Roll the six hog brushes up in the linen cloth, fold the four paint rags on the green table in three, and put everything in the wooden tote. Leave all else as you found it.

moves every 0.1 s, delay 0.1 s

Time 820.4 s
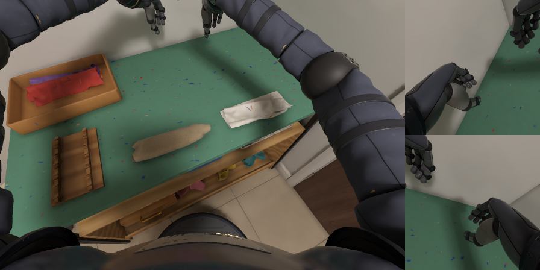C558 R501583410494597521498478598027t515526624i521568625m504568625r487568621l472571609e559560320 L459583415511598519474522406028t515475625i521432625m504432625r487432622l472430609e409537312 E500558

hold
R499499500
hold
L500500500500499500500
L500500500
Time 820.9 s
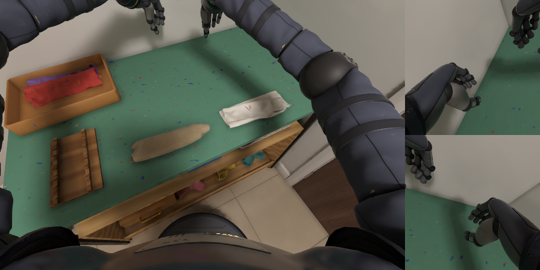C558 R501582410494597521498478598027t515526624i521568625m504568625r487568621l472571609e559560319 L459582415511597519474522406028t515475625i521432625m504432625r487432622l472430609e410537312 E500558

hold
hold
hold
R509500494500498500500 L508500492500498500500
R518500489500496500500 L517500483500496500500
R525500484501495500500 L524500476501495501500
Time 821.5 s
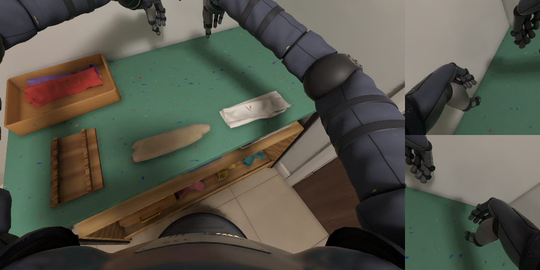C558 R504583408494598521496478598027t515526624i521568625m504568625r487568621l472571609e562560319 L461583413511597520477522405028t515475625i521432625m504432625r487432622l472430609e410536311 E500558

R529501481501494500500 L529500472501494501500
R531502479500494500500 L530501469501494500500
R532503479500493499500 L530503468500493500500e505486498
R531503478500493499500 L530503468500493500500e510488501
R531503478501493500500 L531503468500493500500e512490502
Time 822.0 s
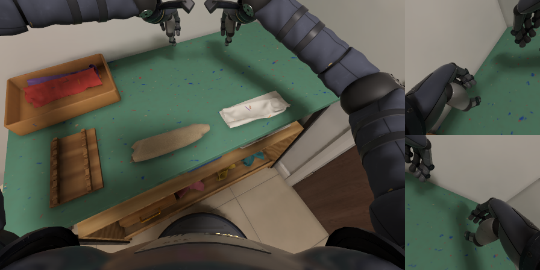C558 R520583398492597522484477596027t515526624i521568625m504568625r487568621l472571609e583566313 L476583397507597523488523404028t515475625i521432625m504432625r487432622l472430609e410528310 E500558

R530504478501493500500 L530504467500493500500
R529504478500494500500 L530504467500494501500
R528504477500494500500e533502477 L530504468501494501500
R528505477500493500500e533499475 L529505467501493500500
R528505477500493500500 L529506467500493500500
